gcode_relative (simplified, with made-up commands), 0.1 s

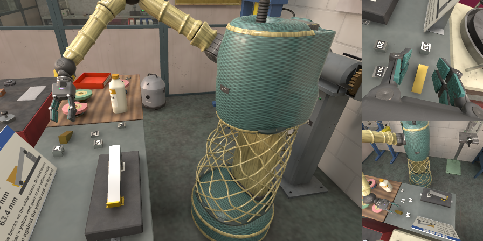R 867 -238 113, 28 66 -70, 92 -39 0, 56. Camera 835 693 598, -43 -73 -53, -87 50 2

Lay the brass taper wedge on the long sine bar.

G91 G1 X2.1 Y-5.2 Z-9.1
